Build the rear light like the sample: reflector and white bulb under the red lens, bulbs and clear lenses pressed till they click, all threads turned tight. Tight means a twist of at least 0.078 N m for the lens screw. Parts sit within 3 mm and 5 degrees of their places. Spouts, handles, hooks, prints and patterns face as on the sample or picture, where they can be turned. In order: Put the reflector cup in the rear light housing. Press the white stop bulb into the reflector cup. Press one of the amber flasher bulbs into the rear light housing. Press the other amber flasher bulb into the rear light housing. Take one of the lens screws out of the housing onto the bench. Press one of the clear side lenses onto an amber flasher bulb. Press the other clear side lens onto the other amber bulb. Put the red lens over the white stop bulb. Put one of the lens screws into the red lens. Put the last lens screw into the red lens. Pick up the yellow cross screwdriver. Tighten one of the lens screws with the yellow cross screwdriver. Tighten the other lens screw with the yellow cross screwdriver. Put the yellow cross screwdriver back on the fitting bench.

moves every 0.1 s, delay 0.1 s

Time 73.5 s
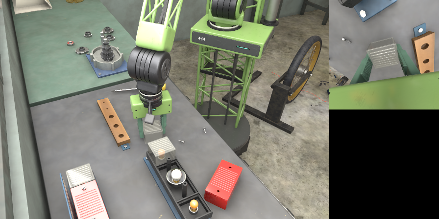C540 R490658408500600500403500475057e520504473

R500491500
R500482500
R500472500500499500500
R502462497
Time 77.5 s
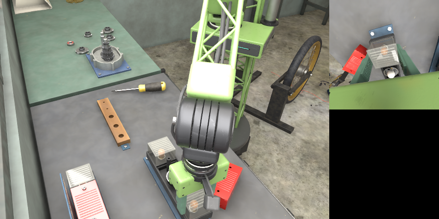C540 R517645339500600500410500457057e540537442

R499504501
R500505500
R500507500
R500510500
R500512500
R500514500
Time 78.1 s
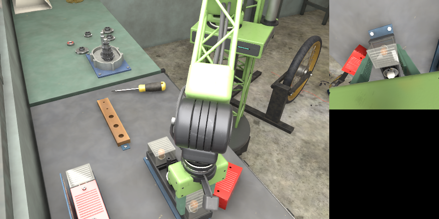C540 R516646339500600500410499457057e540537442

R500517500
R499519500
R499522500
R500523500
R500502499500500500500
hold
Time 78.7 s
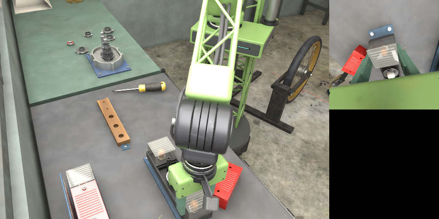C540 R516646339500600500410499457057e540537442

hold
hold
hold
hold
R500500500
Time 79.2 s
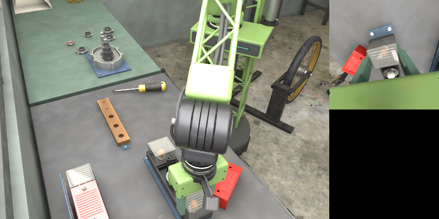C540 R516646339500600500410500457057e540537442

hold
hold
hold
R500500500500500500512
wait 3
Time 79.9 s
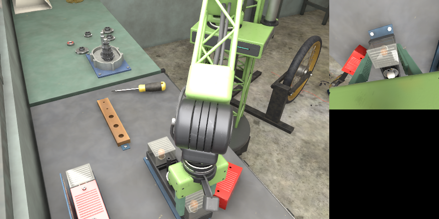C540 R516646339500600500410500457066e540537442

hold
R500497500
R499492500
R499483500
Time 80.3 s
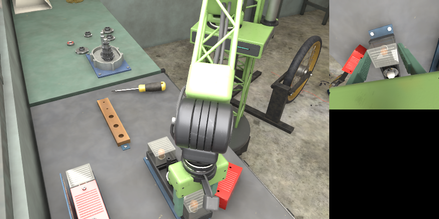C540 R516645339500600500410500457069e540536443

R500474501
R503470503500504500500
R507472507500510500505
R513484513500519500500
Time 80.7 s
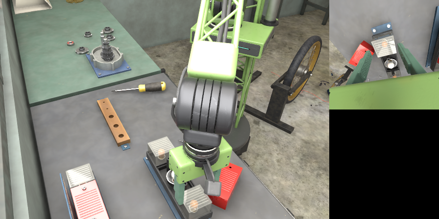C540 R517634340500600500408500461069e541532445

R520498520500527499500
R524510524500533499500
R526516525500537500500
R527518526501537500500
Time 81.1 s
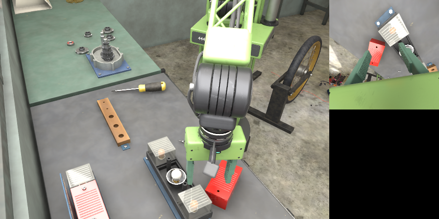C540 R527635350500600499401500511074e547520452

R526520527501536500500
R521520522500528500500
R515517515500515500500
R507516507500506499500
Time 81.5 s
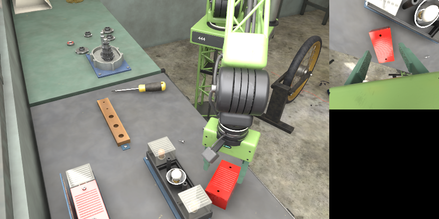C540 R536643359499600499412500548074e551515454

R503513502
R501508501
hold
hold
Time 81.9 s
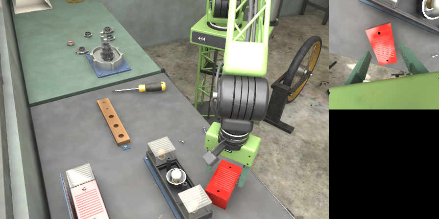C540 R538648360500600500413501550074e552517453

hold
R500502500
R500505499
R500509499
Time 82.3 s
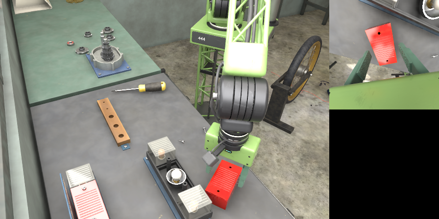C540 R538648360500600500413501550074e552517453

R500512500
R500514500
R500515500
R500514500
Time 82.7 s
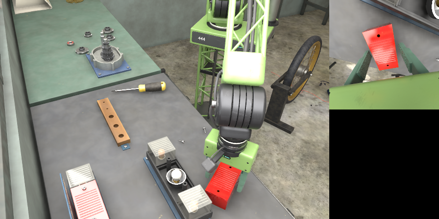C540 R538653360500600500413501550074e552519451

R500510500
R500505500
R500502500
hold
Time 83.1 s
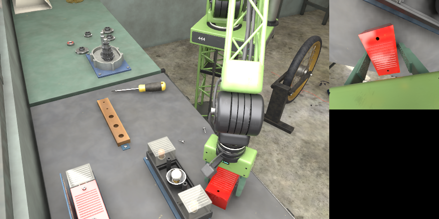C540 R538657360500600500413501550074e551522449

hold
hold
R500500500501500500478
hold
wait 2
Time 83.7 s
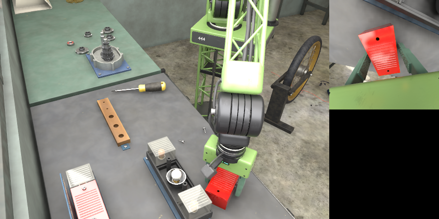C540 R538657360500600501413500550061e551522449

hold
hold
R500497500
R500492500
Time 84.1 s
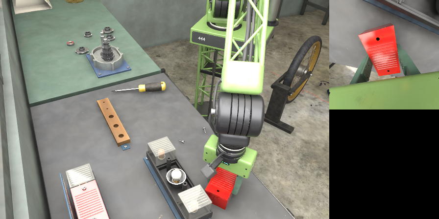C540 R538657360500600500413500550057e551522449

R500484500500499500500
R500475500500497500500
R498466500500490500500
R495459500500479500500
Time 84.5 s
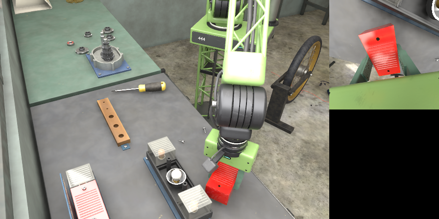C540 R538651360500600500412500548057e552519452

R487459499500471500500
R477465498500468500500
R467476497500467500500
R459487497500466500500
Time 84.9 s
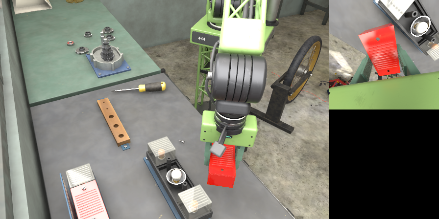C540 R530632359500600500400500504057e547511458

R455497497500468500500
R456503497500473500500
R465507498500481500500
R478515499500490500500
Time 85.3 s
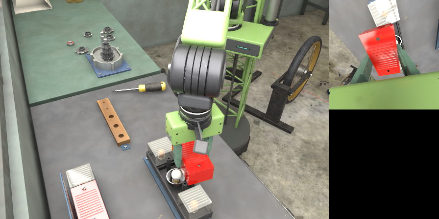C540 R511631358501600500408501461057e537516457

R489521499
R497522499
R500517500
R500510500
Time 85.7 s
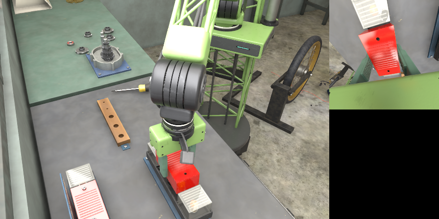C540 R507640358501600500410501456057e534520454

R500504500
hold
hold
hold
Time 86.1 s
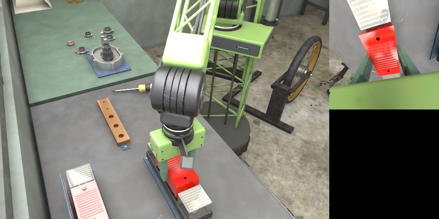C540 R507641358501600500410501456057e534520454

R500501500500500502500
R499503501500500505500
R499505501500500507500
R500505501500500505500
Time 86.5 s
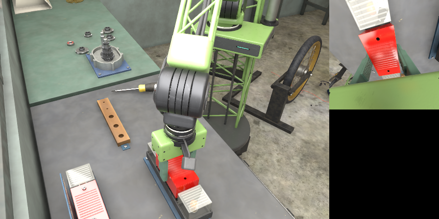C540 R507642358496600500410496457057e535520454

R500505500
R501504500
R503502499
R503501499500500499500
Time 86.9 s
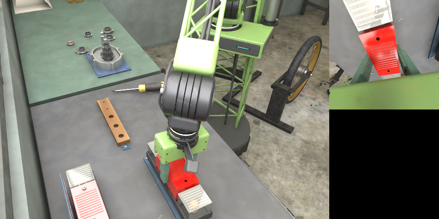C540 R507644358493600500410494456057e537521453

R501501499500500496500
R500502499500500494500
R500502500500500495500
R500502500
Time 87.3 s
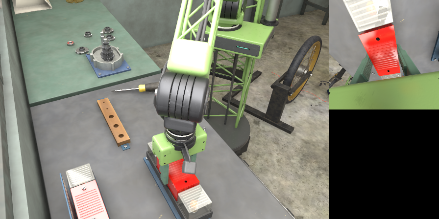C540 R507645358499600501410499456057e535522453

R499502500500500499500
R499502500
R499504500
hold
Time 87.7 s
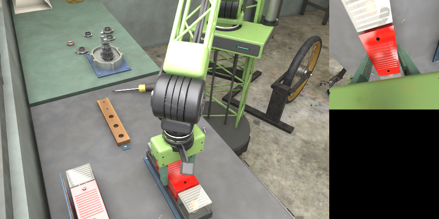C540 R507646358500600501410500456057e534523453

R500502500
hold
hold
R500502500500500499512
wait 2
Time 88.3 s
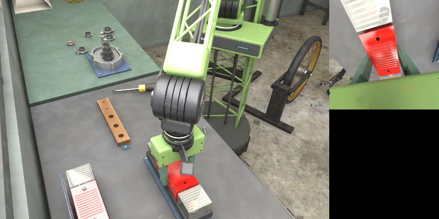C540 R507646358500600500410500456057e534523453

hold
R500497500
R500492500
R500483500
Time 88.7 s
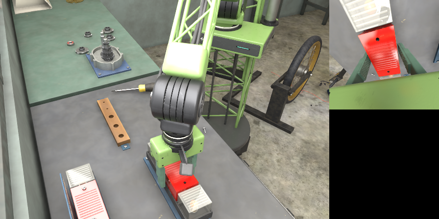C540 R507646358501600500410501456069e534523453

R500472501
R502467504
R505471512500501500500
R509481522500503500460
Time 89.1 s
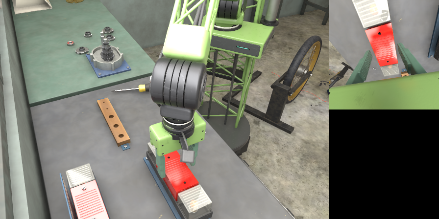C540 R508634359501600500410501457069e536514458

R513497533500504500460
R516511541500505500460
R518519545500507500500
R519520547500508500500
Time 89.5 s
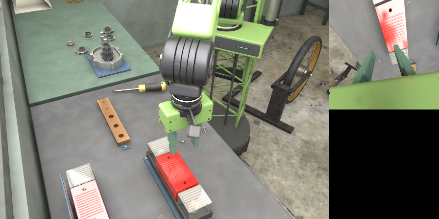C540 R513633372501600500408500462042e538506465

R519520547501508500500
R518521547501508500500
R518521546501508500500
R519520547500508500500
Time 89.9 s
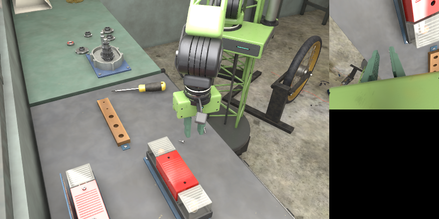C540 R522644395500600500403500475027e543496473

R519520546500507500500
R516520542501505500500
R511519530
R507516518
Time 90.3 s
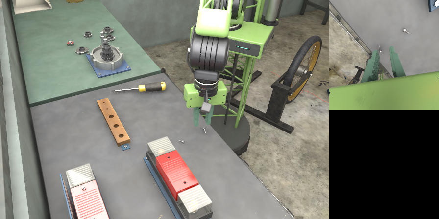C540 R529652412500600500401500483027e545493476

R504514508
R501510502
R500505500
hold
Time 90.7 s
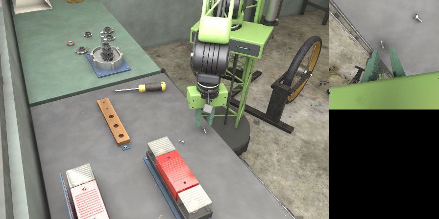C540 R531658417500600500401500484027e545494474

hold
R500502500500501500493
R501504501
R501506501500502500500
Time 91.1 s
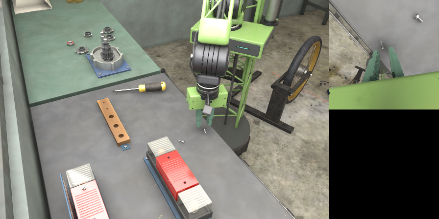C540 R531658417500600500401500484020e545495474

R501507500500504500500
R500508500
R500507500
hold
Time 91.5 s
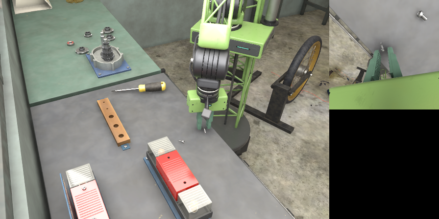C540 R531662417500600500401500488020e544497472

R500501500
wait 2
R500501500500500500480
hold
R500500500
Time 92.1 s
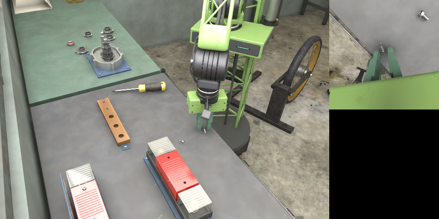C540 R531662417500600500401500488012e544497471

hold
hold
hold
R500499500
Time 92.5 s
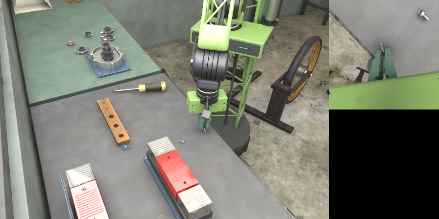C540 R531662417500600500401500488008e544497471

R500495500
R500489499
R497484496501501500500
R494482491503504500500
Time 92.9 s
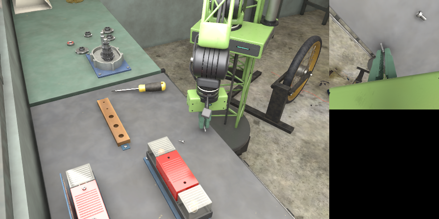C540 R531660417500600500401500488007e545496473

R491482483510513500500
R489482477518521500500
R490484477521526499500
R492485480522528497500
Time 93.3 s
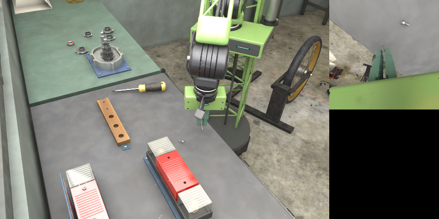C540 R527652411501599515400501506007e544498471

R494485481522528494500
R494487479522529491500
R494486477522531487500
R493484474521532484500
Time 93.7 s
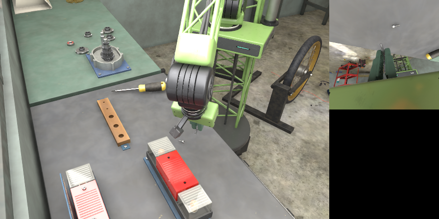C540 R524644400526586543415499552007e532518457

R491484472520533481500
R489483471518534479500
R487484470515534477500
R486484470511534475500
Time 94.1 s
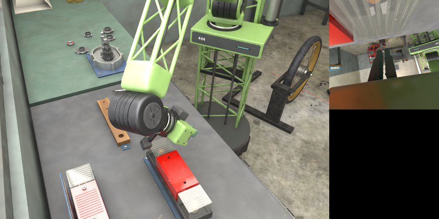C540 R521637390563564544444498583007e517533452

R484483469508534474500
R480482467505534473500
R479485467503528477500
R480490472501518485500
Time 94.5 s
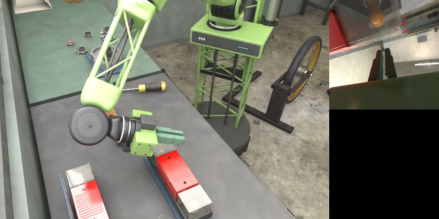C540 R513629375596526506495498600007e496547454

R487497480500510493500
R494505490500505497500
R498508496
R499507498
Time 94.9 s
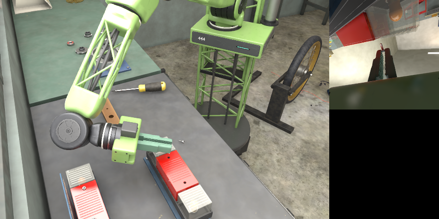C540 R508629367599516493507498600007e493552453

hold
hold
hold
hold
R500501501
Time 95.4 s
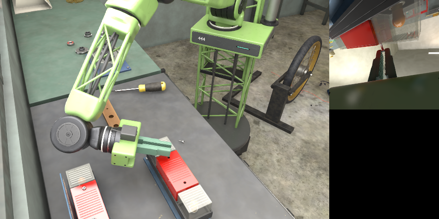C540 R508630367598516493507498600007e493553453

R500502501
R500503500
R500505500
R500505500
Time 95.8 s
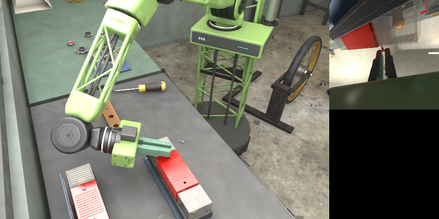C540 R508631367598516493507498600007e493553453

R500505500
R500504500
R500505500
R500504500
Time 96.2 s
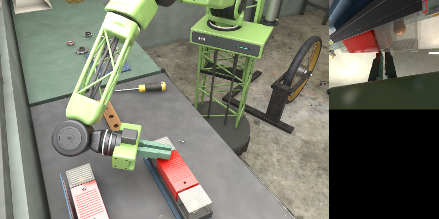C540 R508633367598516493507498600007e493554452

R500504500
R499502501
hold
hold
R500500500
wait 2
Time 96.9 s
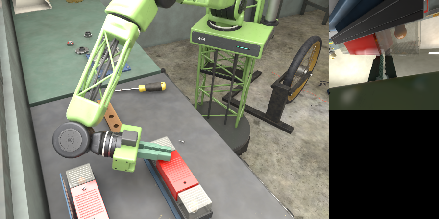C540 R508634367599516493507498600007e492555452

hold
R500500500
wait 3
R500500500500500500510
R500500500500500500506
hold
hold
R500499500
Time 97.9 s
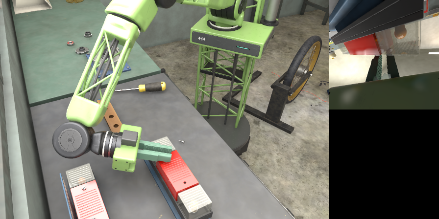C540 R508634367599516493507498600014e492555452

R500494500
R500489501500500501500
R502487505500501503503
R505488510500502506500
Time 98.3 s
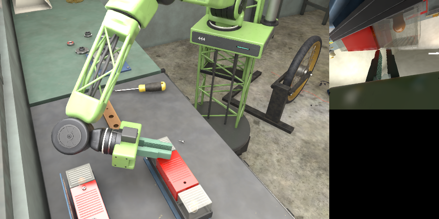C540 R508630368598518493508498600015e493551453

R509494517501504513500
R511501523502506520510
R511505526503508525500
R509507525505509528500
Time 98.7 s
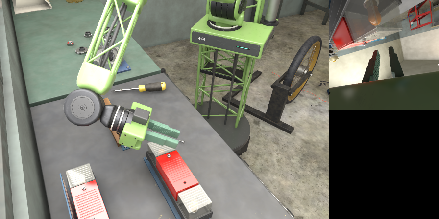C540 R513630377589543485518498598027e500528463

R508507525506510530500
R507509527508510532500
R506512529510511533500
R505516526511511531500
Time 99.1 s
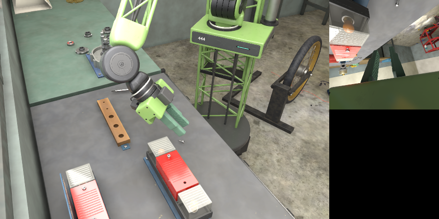C540 R516634389558579480534499594027e516503475

R503519522512510529500
R500521518512509526500
R499522514511508523500
R498523510510507520500
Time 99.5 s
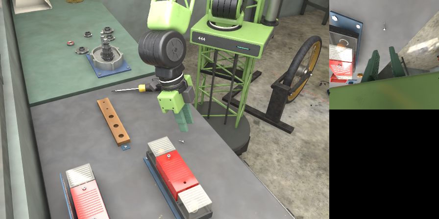C540 R517643398521597489547499588027e531496477

R497527506509506517500
R497532504508505514500
R497529502505504509500
R499522500
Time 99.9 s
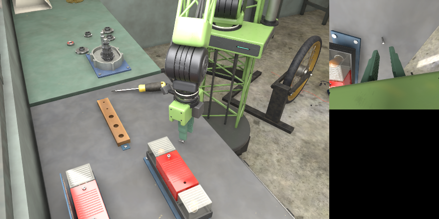C540 R516654400502600499553500585027e536500471

R499511500501500501500
R500505500
hold
hold
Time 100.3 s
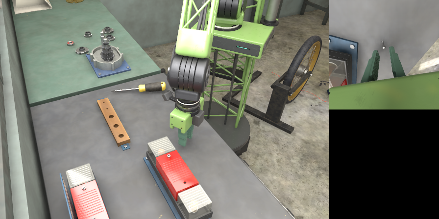C540 R515658400500600500553500585027e536503468

R500501500500501500493
R500503500
R500505500500502500500
R500508500500502500500
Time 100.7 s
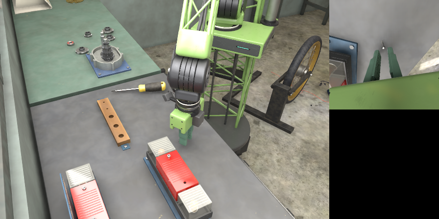C540 R515659400500600500555500583020e536504467

R500510500500502500500
R500507500
R500503500
hold
